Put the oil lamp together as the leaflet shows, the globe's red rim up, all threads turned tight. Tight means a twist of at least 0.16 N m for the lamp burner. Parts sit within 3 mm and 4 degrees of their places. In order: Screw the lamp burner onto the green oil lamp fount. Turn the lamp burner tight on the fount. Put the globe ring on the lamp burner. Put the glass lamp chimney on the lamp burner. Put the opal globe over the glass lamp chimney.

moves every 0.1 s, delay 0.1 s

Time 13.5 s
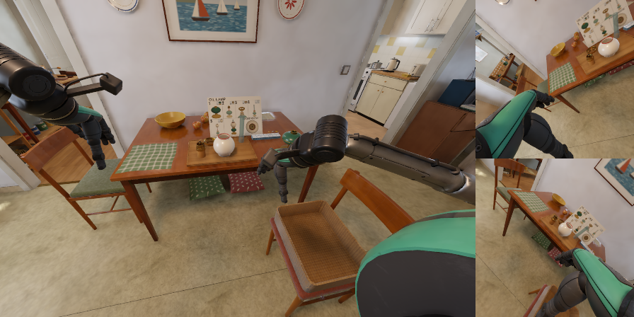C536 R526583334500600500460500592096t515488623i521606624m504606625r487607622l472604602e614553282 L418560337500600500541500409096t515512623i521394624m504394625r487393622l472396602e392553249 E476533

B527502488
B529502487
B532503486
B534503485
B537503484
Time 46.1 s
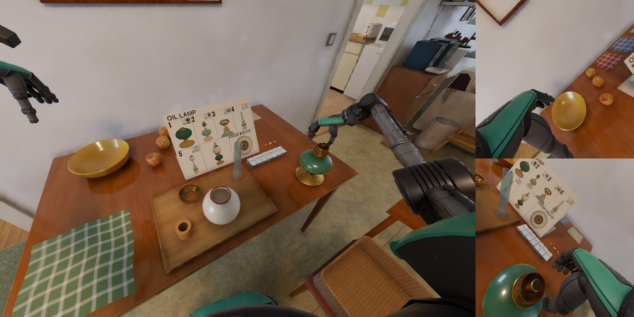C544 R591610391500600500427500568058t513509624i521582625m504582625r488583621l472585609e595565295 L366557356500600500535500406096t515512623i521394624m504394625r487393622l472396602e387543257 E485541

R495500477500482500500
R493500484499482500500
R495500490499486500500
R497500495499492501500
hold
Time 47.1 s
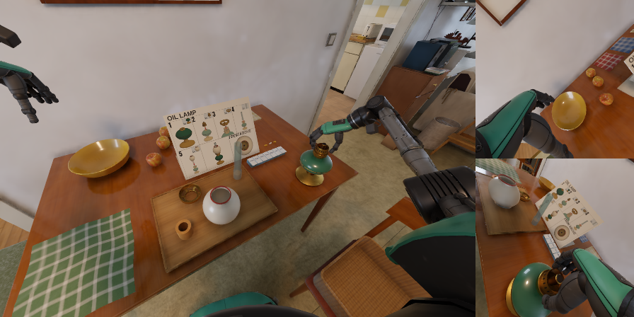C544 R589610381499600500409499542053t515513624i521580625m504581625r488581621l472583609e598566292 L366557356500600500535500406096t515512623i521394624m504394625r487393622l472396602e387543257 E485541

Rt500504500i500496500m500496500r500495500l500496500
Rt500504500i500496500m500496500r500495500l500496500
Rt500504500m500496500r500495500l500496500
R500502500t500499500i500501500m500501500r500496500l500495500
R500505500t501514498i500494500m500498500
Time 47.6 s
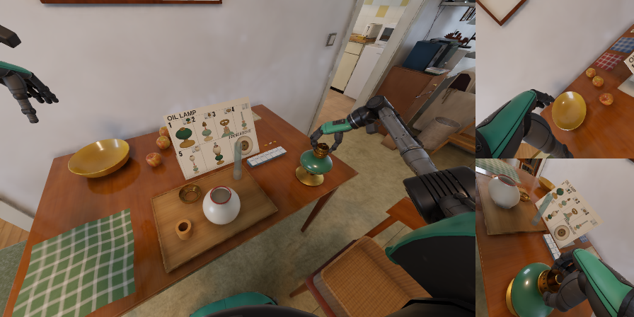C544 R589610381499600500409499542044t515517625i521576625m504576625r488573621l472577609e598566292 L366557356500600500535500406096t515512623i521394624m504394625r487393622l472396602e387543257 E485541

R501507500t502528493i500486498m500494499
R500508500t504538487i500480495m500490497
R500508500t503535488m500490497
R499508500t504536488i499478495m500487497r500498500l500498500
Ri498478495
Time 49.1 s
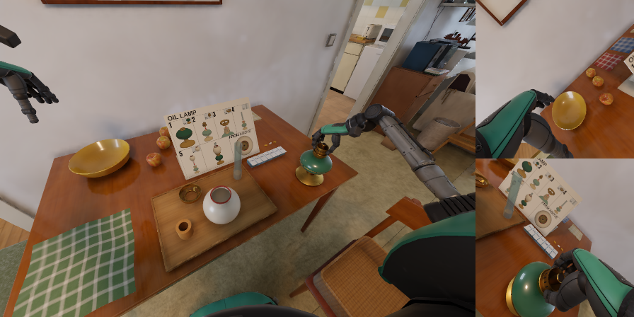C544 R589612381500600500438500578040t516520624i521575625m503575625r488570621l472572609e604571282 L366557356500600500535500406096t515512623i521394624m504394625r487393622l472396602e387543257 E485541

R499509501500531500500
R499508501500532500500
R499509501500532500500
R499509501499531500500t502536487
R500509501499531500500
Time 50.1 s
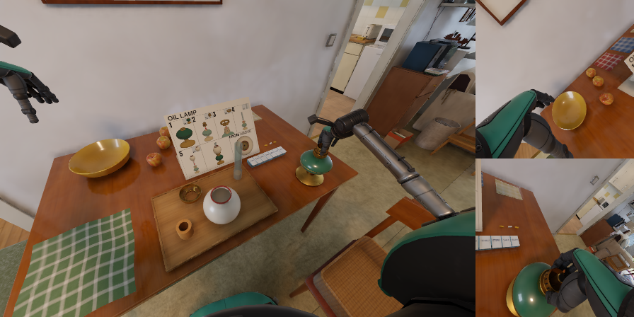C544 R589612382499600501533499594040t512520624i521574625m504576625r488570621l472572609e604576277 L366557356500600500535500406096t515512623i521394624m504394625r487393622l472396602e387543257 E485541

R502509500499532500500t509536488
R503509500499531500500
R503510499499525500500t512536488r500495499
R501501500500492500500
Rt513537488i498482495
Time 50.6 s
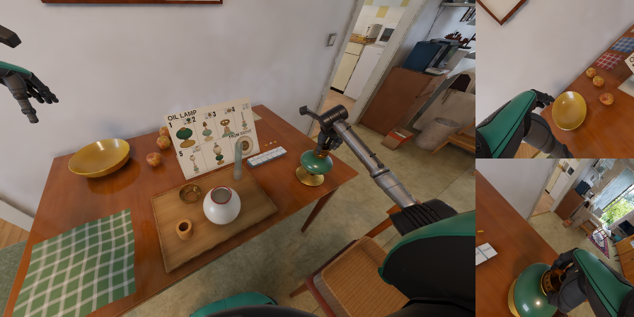C544 R589612382499600502574499568039t509520623i522572625m504576625r488570621l472572609e595580283 L366557356500600500535500406096t515512623i521394624m504394625r487393622l472396602e387543257 E485541

hold
Rt507537487i498481495r500501500
hold
R501502501499504500500
R502504500499510500500r500498500
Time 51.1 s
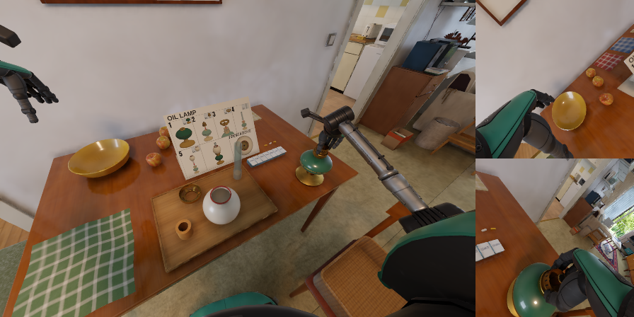C544 R589612382499600502563499578039t515520624i521573625m504575625r487568621l472572609e598580280 L366557356500600500535500406096t515512623i521394624m504394625r487393622l472396602e387543257 E485541

R502506500500515500500
R502507500500518500500
R501500500500499500500t511537487r500499500
R501500500
hold
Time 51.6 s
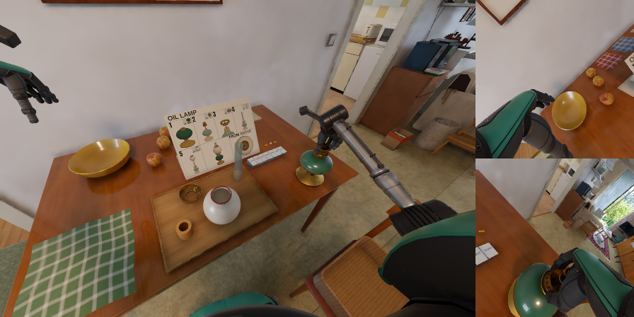C544 R589612382499600502573499569039t511521624i522573625m504576625r487569622l472572609e595581283 L366557356500600500535500406096t515512623i521394624m504394625r487393622l472396602e387543257 E485541

Rr501501500
hold
Rt508532490i498484496m501489497
Rt504514498i499493499m500495499r500499500
Rt500499500i500501500m500501500
Rt500499500i500501500r499500500l500501500
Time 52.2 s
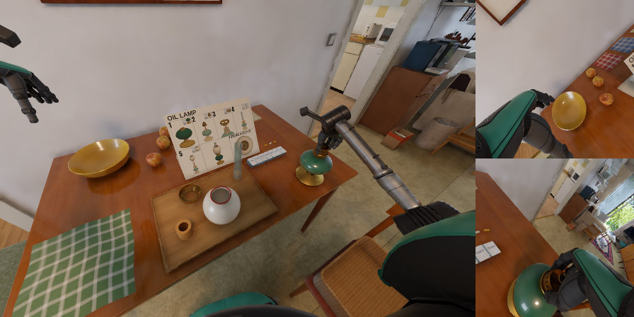C544 R588612382499600502569499573040t514520624i521573625m504576625r488569622l472572609e596580282 L366557356500600500535500406096t515512623i521394624m504394625r487393622l472396602e387543257 E485541

Rt500499500i500502500m500502500r500502500l500503500
Rt501499500i500502500m500503500r500503500l500504500
Rt501497500i500504500m500505500r500506500l500506500
Rt501490499i500510500m500509500r500512500l501509500
Rt501486500i500514500m500513500r500514500l500515499
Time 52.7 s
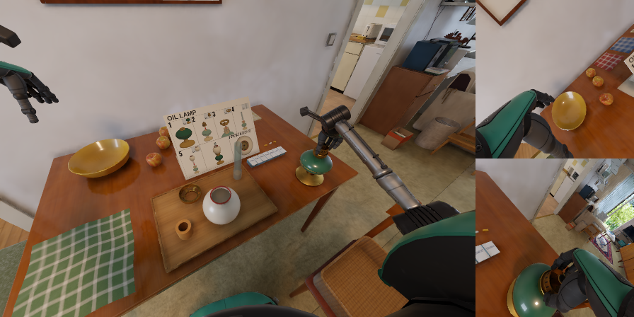C544 R589612382499600502569499572046t513516624i522576625m504579625r487571622l472575609e596580282 L366557356500600500535500406096t515512623i521394624m504394625r487393622l472396602e387543257 E485541

Rt501485500i499517500m500516500r501517500l500516497
Rt501485500i499517500m500517500r500520500l500515495
Rt500486499i500515499m500514500r500518500l500512495
Rt500491499i500507499r500512499
Rm500502499l500504498
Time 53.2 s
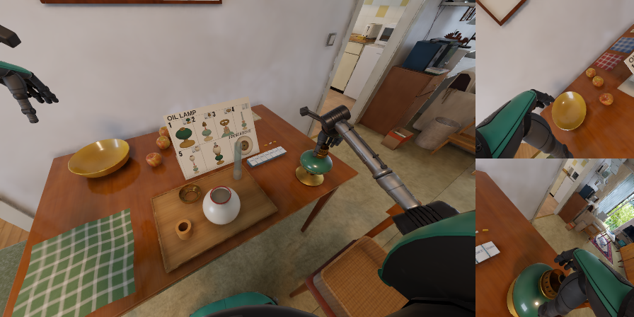C544 R589612382499600502569499572095t515493624i521602625m504603626r487600622l472600605e596580282 L366557356500600500535500406096t515512623i521394624m504394625r487393622l472396602e387543257 E485541

Rm500499500
Ri500501500m500499500
hold
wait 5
R500498500
R500489500
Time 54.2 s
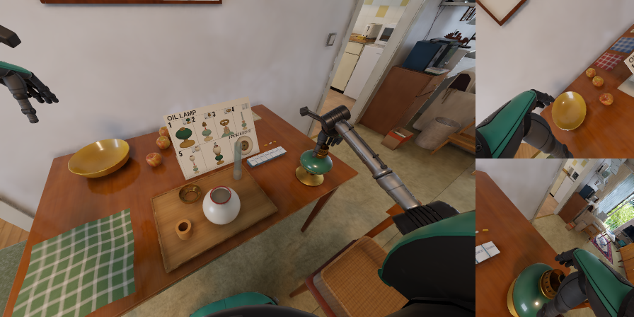C544 R588612382499600502569499572096t515489623i521605625m504605625r487605621l472603603e596580282 L366557356500600500535500406096t515512623i521394624m504394625r487393622l472396602e387543257 E485541

R500477501
R496468501500497500500
R490465501500494500500
R476468501500491500500
R460473502500488500500
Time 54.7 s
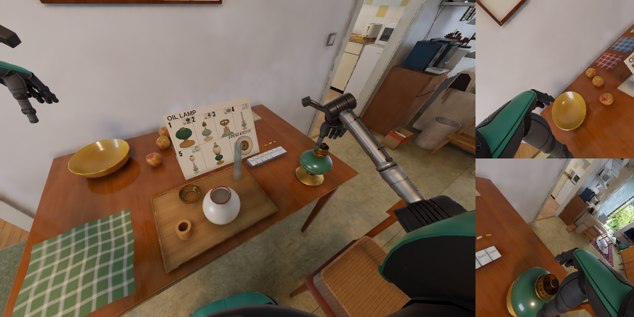C544 R587601383499600502567499575096t515489623i521605625m504605625r487605621l472603603e596578284 L366557356500600500535500406096t515512623i521394624m504394625r487393622l472396602e387543257 E485541

R448480503499485500500
R443485503499485500500
R441490501500485500500
R441494499500484500500e481501513
R441496497500484500500e481501512
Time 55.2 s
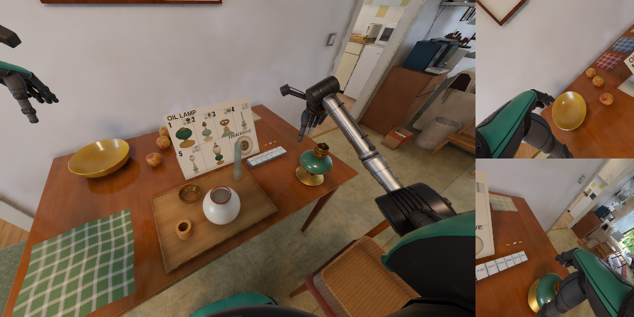C544 R563592384499600501547499588096t515489623i521605625m504605625r487605621l472603603e589577291 L366557356500600500535500406096t515512623i521394624m504394625r487393622l472396602e387543257 E485541

R441498496500484501500e479502511
R440501494500485501500e477504510
R441502493500485501500
R441504491500485500500
R442505489500484500500
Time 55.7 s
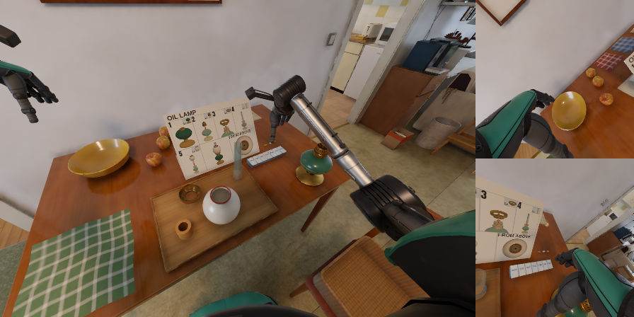C544 R536591382499600501525499597096t515489623i521605625m504605625r487605621l472603603e578579297 L366557356500600500535500406096t515512623i521394624m504394625r487393622l472396602e387543257 E485541

R443507487500484500500
R444508485500484501500
R444511483499485501500
R444513482499485500500
R445515481500484500500
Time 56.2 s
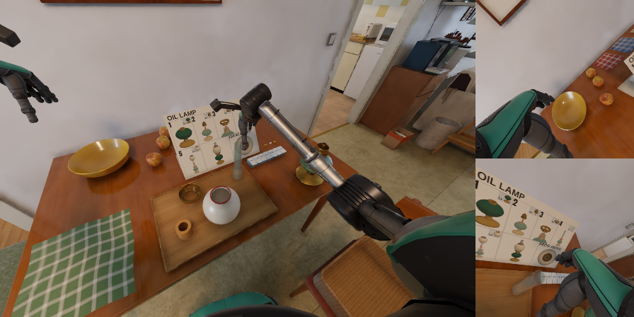C544 R507594376499600501498499600096t515489623i521605625m504605625r487605621l472603603e566581299 L366557356500600500535500406096t515512623i521394624m504394625r487393622l472396602e387543257 E485541

R447516479500484500500
R449519477500485501500e481505497
R450521476500485501500
R453525476500484501500
R454529476500484500500
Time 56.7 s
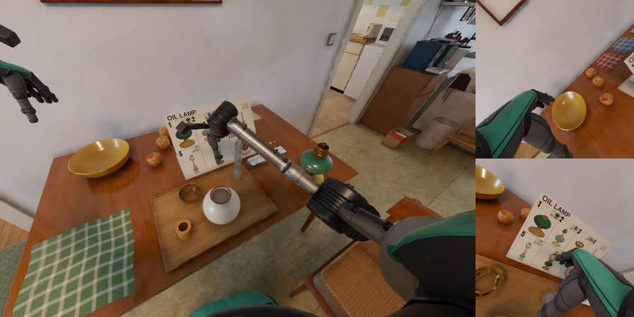C544 R478604365500600500469500595096t515489623i521605625m504605625r487605621l472603603e554583298 L366557356500600500535500406096t515512623i521394624m504394625r487393622l472396602e387543257 E485541

R458533477500485500500
R461537478500485501500
R468544480500485501500
R474548483500485501500
R483547489500487500500
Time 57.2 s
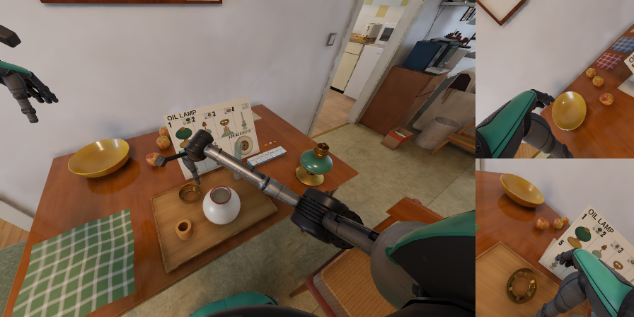C544 R457621354500600500445500583096t515489623i521605625m504605625r487605621l472603603e546587294 L366557356500600500535500406096t515512623i521394624m504394625r487393622l472396602e387543257 E485541

R491541494500489500500
R497527498500493501500
R500513500
hold
R502501500
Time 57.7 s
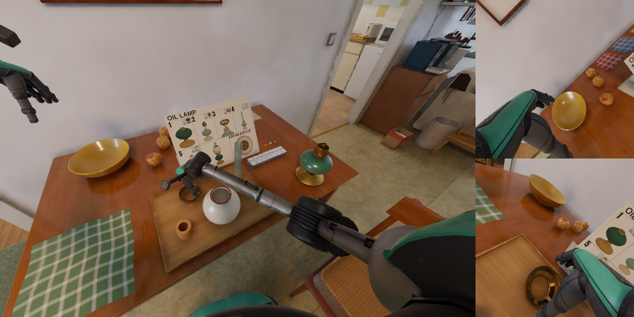C544 R452638351500600499432501573096t515489623i521605625m504605625r487605621l472603603e543590291 L366557356500600500535500406096t515512623i521394624m504394625r487393622l472396602e387543257 E485541

hold
hold
hold
R500509498
R501519496501500499500
R501525495
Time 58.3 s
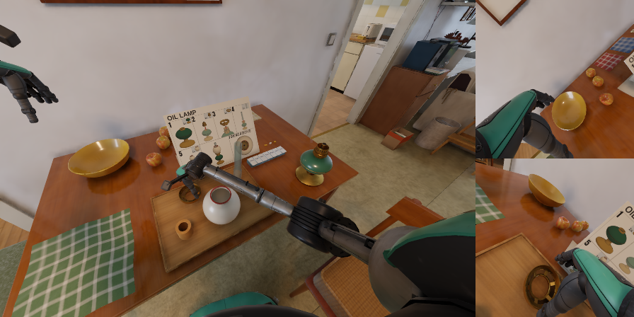C544 R452639351500600499432500574096t515489623i521605625m504605625r487605621l472603603e543590291 L366557356500600500535500406096t515512623i521394624m504394625r487393622l472396602e387543257 E485541

R500522498
R500515500
hold
hold
hold
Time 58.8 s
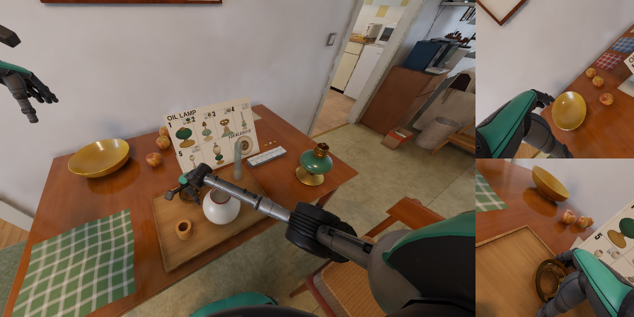C544 R453648350501600500432500574096t515489623i521605625m504605625r487605621l472603603e542592288 L366557356500600500535500406096t515512623i521394624m504394625r487393622l472396602e387543257 E485541

hold
Rt500506501i500497501m500498500r500496500l500498501
Rt500508501i500495501m500495500r500494500l500496502
Rt500507501r500494500l500497501
Rt500500501i500501500m500495500r500494500l500499500
Rm500495500r500494500l500501500
Rm500495500r500494500l500497502
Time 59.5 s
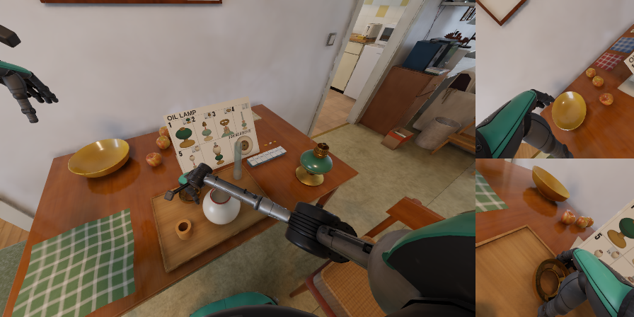C544 R453648350501600500432500574092t515494624i521603625m504600625r488598621l472600604e542592288 L366557356500600500535500406096t515512623i521394624m504394625r487393622l472396602e387543257 E485541

Ri500498501m500501500r500499500l500495503
Rt500507501i500495501m501500500
Rt500513502i500492502m500498500
Rt500517503i500491502m500496500
hold
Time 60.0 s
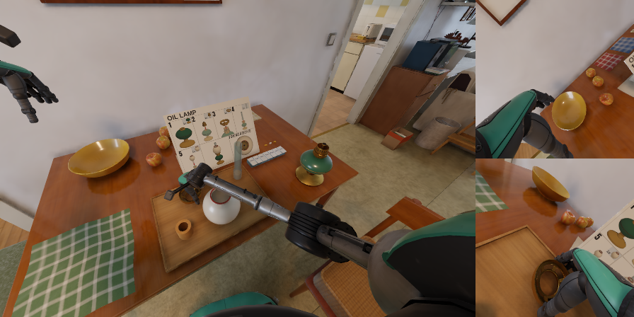C544 R453648350501600500432500574093t515493624i521603625m504598625r488594621l472596607e542592288 L366557356500600500535500406096t515512623i521394624m504394625r487393622l472396602e387543257 E485541

hold
Rt501508502i500497501m500499500
Rt501500500i500501500m500501500
Rt500499500r500501500l500501500
Rt500499500i500501500m500502500r500502500l500502499
Rt500499500i500501500m500502500r500503500l500503499
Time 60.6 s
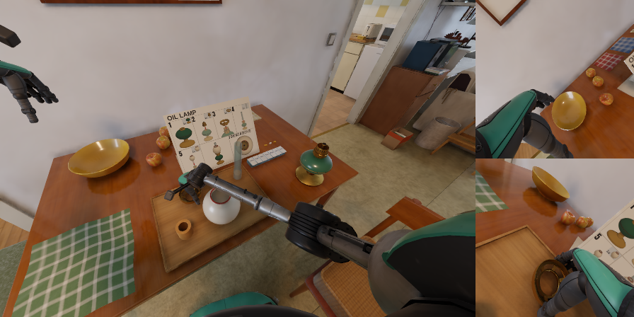C544 R453648350500600500432500574094t514491624i521603625m504597625r488595621l472595607e542592288 L366557356500600500535500406096t515512623i521394624m504394625r487393622l472396602e387543257 E485541

Rt500499500m500503500r500504500l500503499
hold
Rr500501500
hold
hold
hold
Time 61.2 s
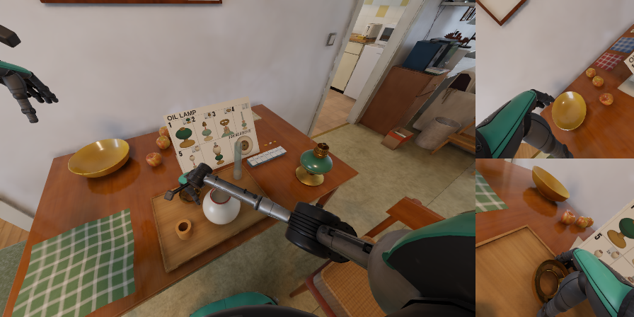C544 R453648350501600500432500574096t514489623i521603625m504600625r487599621l472599605e542592288 L366557356500600500535500406096t515512623i521394624m504394625r487393622l472396602e387543257 E485541

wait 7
Ri500501499
hold
hold
hold
hold
Ri500504498
hold
hold
Rt501502500
Rt501502501i500504498
hold
hold
Ri500504498
Rt500502500
Ri500505498
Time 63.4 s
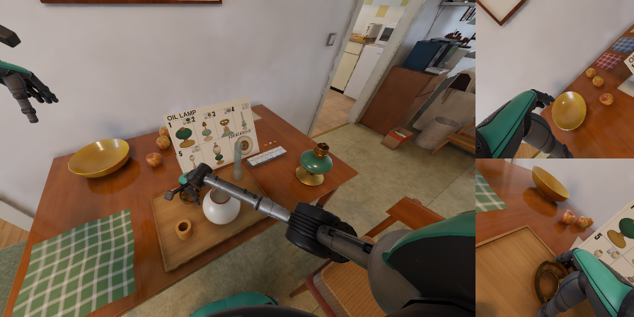C544 R453648350501600500432500574096t515489623i521603625m504600625r487599621l472599605e542592288 L366557356500600500535500406096t515512623i521394624m504394625r487393622l472396602e387543257 E485541

hold
hold
Ri500502499
Ri501500500
Rt499501500
Rt500503500i500501500
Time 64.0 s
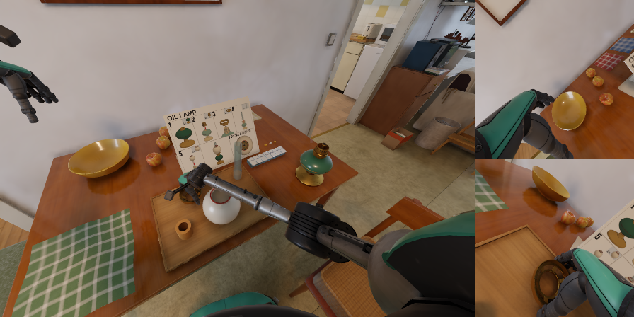C544 R453648350501600500432500574096t515490623i521603625m504600625r487599621l472599605e542592288 L366557356500600500535500406096t515512623i521394624m504394625r487393622l472396602e387543257 E485541

hold
Ri500502499
Rt500499501
Rt500497500
Rt500497500m500502500r500502500l500501499
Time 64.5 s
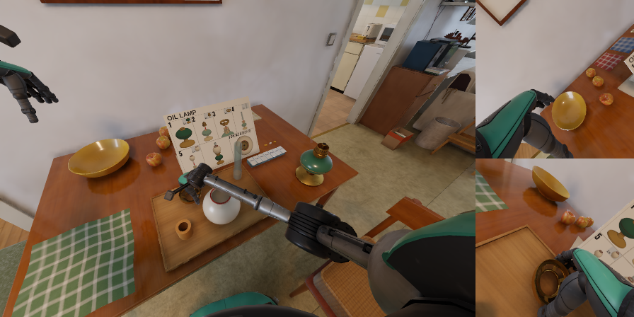C544 R453648350501600500432500574094t515493623i521604625m504600625r487599621l472599605e542592288 L366557356500600500535500406096t515512623i521394624m504394625r487393622l472396602e387543257 E485541

Ri500499501
Rm500504500r500505500l500504498
Ri500499500r500505500l500504498
hold
Ri500501500
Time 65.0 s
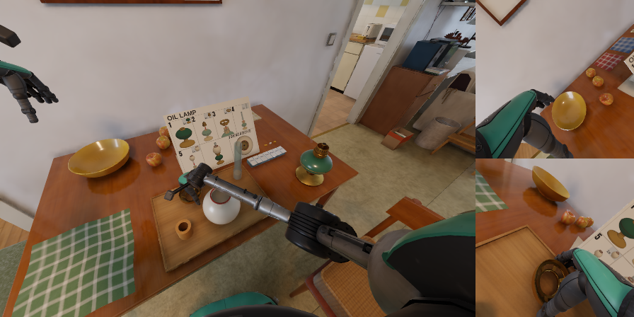C544 R453648350501600500432500574096t515489623i521603625m504604625r487604621l472602603e542592288 L366557356500600500535500406096t515512623i521394624m504394625r487393622l472396602e387543257 E485541

hold
hold
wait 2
Rt500506501i499497501m500497500r500497500
Rt500508501i499495501m500495500r500494500l500498501
Rt500504501
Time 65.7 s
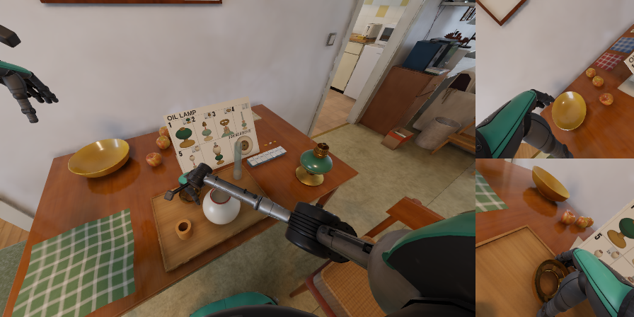C544 R453648350501600500432500574096t515489623i521604625m504605625r487605621l472603603e542592288 L366557356500600500535500406096t515512623i521394624m504394625r487393622l472396602e387543257 E485541

Rt500500501i500501499m500495500r500494500
Rm500495500r500494500
Rm500495500r500494500
Rt500503501i500497501m500499500r500498500l500503498
Rt500509502i500493502m500499500l500503499
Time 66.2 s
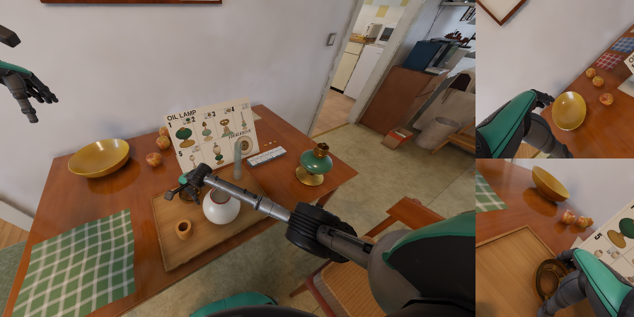C544 R453648350501600500432500574095t515491624i521603625m504598625r487595621l472601604e542592288 L366557356500600500535500406096t515512623i521394624m504394625r487393622l472396602e387543257 E485541

Rt500514503i500491502m500497500
Rt500515503i500492502m500495500
Ri500492501m500494500r500499500
hold
hold
R501487500500502500500e504497503
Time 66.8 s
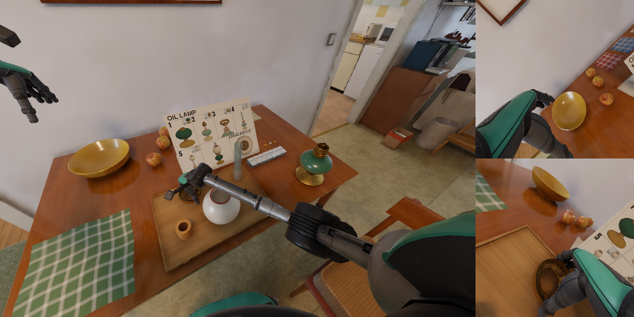C544 R453648350501600500432500574089t514494625i521599625m504598625r487593621l472604602e542592288 L366557356500600500535500406096t515512623i521394624m504394625r487393622l472396602e387543257 E485541

R502472500500505501500e506496505
R505456502500508501500e508496506
R510450502500511500500e508496507
R516445504500512500500
R522445506500512499500
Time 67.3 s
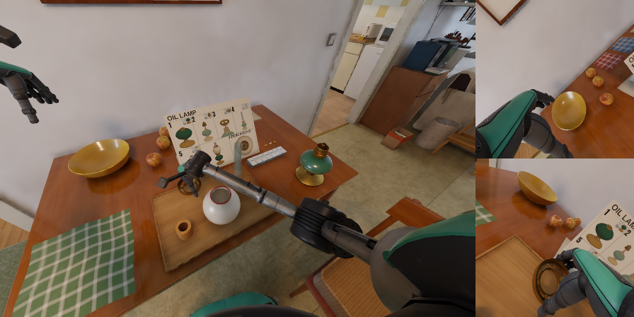C544 R455631350500600500442499581089t514494625i521599625m504598625r487593621l472604602e545590290 L366557356500600500535500406096t515512623i521394624m504394625r487393622l472396602e387543257 E485541

R528449508500512499500
R534453509500513499500
R540458510499513500500
R544461511499512500500
R547466511499512500500
